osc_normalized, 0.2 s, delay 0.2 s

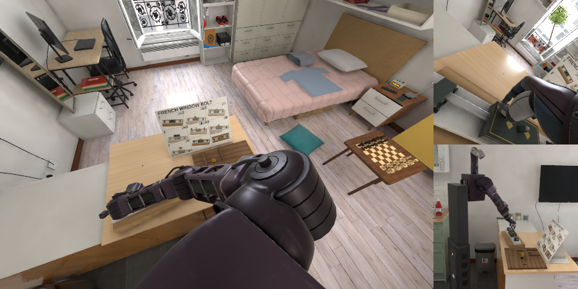R 511 52 110, 1 0 -100, 87 -50 1, 0, tips 18 38 101, 13 50 104, 6 38 52, -8 36 47, -18 35 43. Base. Head -48 55. Camera 104 -50 810, 38 -43 -82, -74 -67 0

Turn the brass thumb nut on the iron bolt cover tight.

[0.008, 0.004, 0.001, 0.005, -0.005, -0.001, 1.00, 0.000, 0.000, 0.000, 0.000, 0.000, 0.000, 0.000, 0.000, 0.000, 0.000, 0.000, 0.000, 0.000, 0.000, 0.000, 0.000, 0.000, 0.000, 0.000, 0.000]
